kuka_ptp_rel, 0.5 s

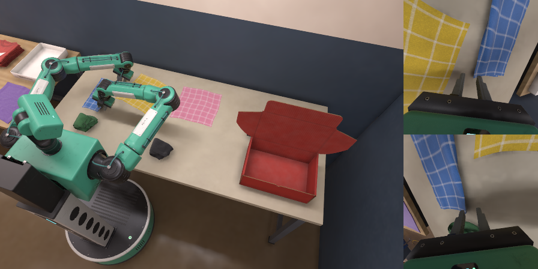R joints 105 18 -101 110 101 -55 90, 469 93 862, -1 42 -91, 0 -91 -42, 27. L joints 103 8 -108 65 94 -101 -127, 696 88 861, -1 42 -91, 0 91 42, 28. Torso joints 463. Base. Camera -250 -738 2019, 52 15 -84, 30 -95 1

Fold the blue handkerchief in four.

R: PTP_REL {A1 4.95, A2 -5.84, A3 1.63, A4 -6.18, A5 6.62, A6 -14.37, A7 -10.24}
R: GRIP(43.6)
L: PTP_REL {A1 1.63, A2 9.89, A3 5.08, A4 4.75, A5 5.97, A6 4.48, A7 5.67}
L: GRIP(44.0)
